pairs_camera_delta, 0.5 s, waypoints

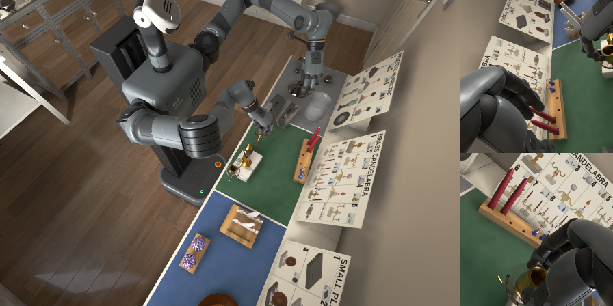R 141 -108 959, 0 47 88, 87 43 -23, 21, tips 16 27 123, 25 65 124, 6 65 124, -13 42 57. L 307 -283 898, 5 43 90, -4 -90 43, 39, tips 17 -19 124, 26 -74 125, 6 -75 125, -13 -40 66. Base. Camera 996, 0 -45 -89

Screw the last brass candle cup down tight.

R: position x=+1 y=-1 z=+0 rotation rx=-0.9 ry=+22.9 rz=+42.2 grip=-14 thumb thumb_x=+2 thumb_y=+11 thumb_z=-3 index index_x=+0 index_y=-6 index_z=-1 middle middle_x=+0 middle_y=-5 middle_z=-2 ring ring_x=+0 ring_y=-1 ring_z=+1 | L: position x=+0 y=-1 z=-1 rotation rx=-0.9 ry=+0.0 rz=-0.2 grip=+1 thumb thumb_x=+0 thumb_y=+0 thumb_z=+0 index index_x=+0 index_y=+0 index_z=+0 middle middle_x=+0 middle_y=+0 middle_z=+0 ring ring_x=+0 ring_y=+0 ring_z=+0 | base forward=+0 left=+0 turn_left=+0.1
